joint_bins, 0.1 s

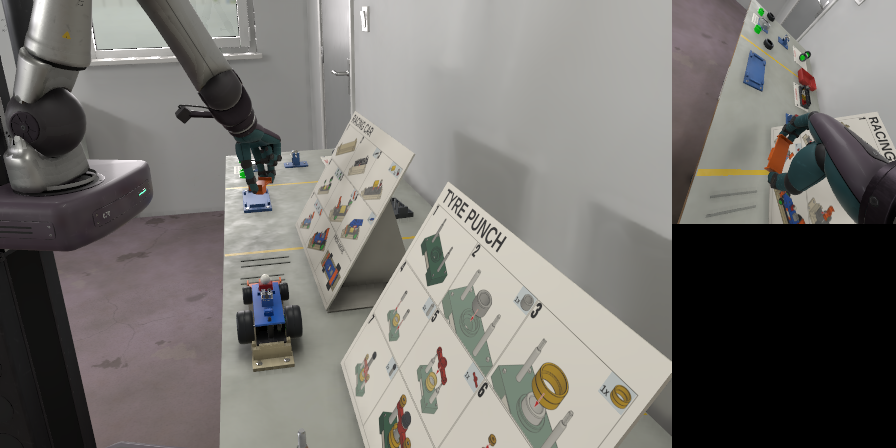R joints 0 23 39 132 -91 -10 39, 319 277 149, 14 -1 -99, 9 100 0, 54, tips 14 12 124, 24 81 125, 6 81 125, -10 42 56, -22 42 51. Torso joints 713. Base. Camera 666 -820 482, -16 92 -35, 99 16 -3

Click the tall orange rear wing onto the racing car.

137 122 121 134 138 123 120 103 128 128 128 128 128 128 128 128 128 128 128 128 128 128 128 128 128 128 128
